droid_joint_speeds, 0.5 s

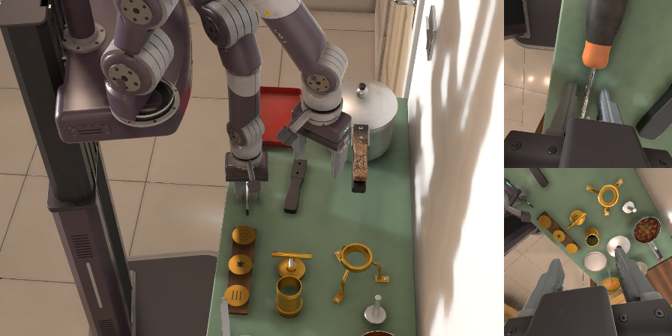R joints 24 15 16 113 0 36 -75, 369 -330 385, 0 0 -100, 77 -63 0, 69. L joints -56 79 21 80 6 0 135, 251 -96 13, 0 0 -100, 100 -9 0, 30. Torso joints 966. Base. Camera 185 -1315 1534, 4 65 -76, 100 -9 -2

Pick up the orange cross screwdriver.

[0.00, 0.00, 0.00, 0.00, 0.00, 0.00, 0.00, 0.27, -0.01, 0.03, -0.07, 0.06, -0.02, -0.01, 0.03, 1.00, 0.000, 0.000, 0.000, 0.000]
